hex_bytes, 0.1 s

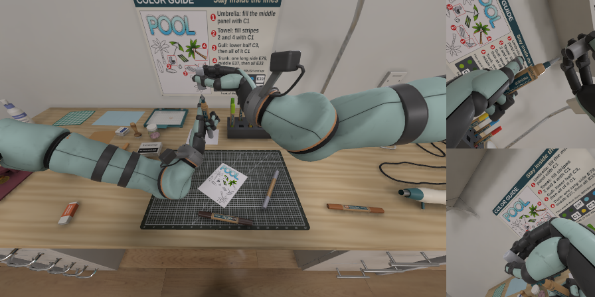R -42 95 294, -98 -6 20, 20 -1 98, 6, tips 13 28 104, 20 46 105, 5 47 105. L 7 189 315, 88 -44 18, 26 13 -96, 0, tips 54 -81 66, 19 -39 47, 4 -38 45. Base. Head 0 23. Camera 431, 0 69 72, 100 0 0

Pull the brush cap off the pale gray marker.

805801802800800800FFF80080080080180E806800800800800800800800800800FFF800800800800800800800800800800800800800800
